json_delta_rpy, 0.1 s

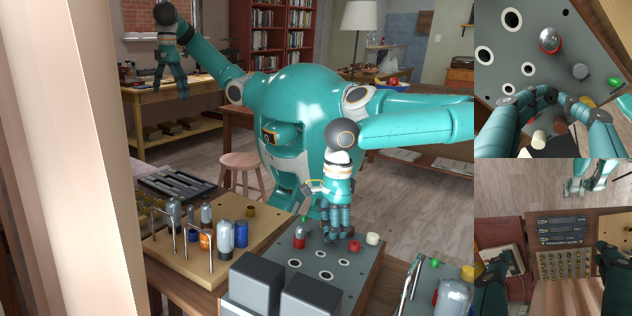R 362 -299 321, 0 0 -100, 0 100 0, 126, tips 0 -75 146, 12 74 147, -12 74 147. L 414 326 80, 2 1 -100, -62 -78 -2, 10, tips 0 14 145, 12 -14 146, -12 -12 146. Base. Camera 1058 603 520, -70 -61 -36, -66 75 1

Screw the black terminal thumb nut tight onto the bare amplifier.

{"left": {"position": {"x": 0.4, "y": 0.1, "z": 0.0}, "rotation": {"roll": -0.1, "pitch": 0.1, "yaw": -11.0}, "grip": 0.00}}
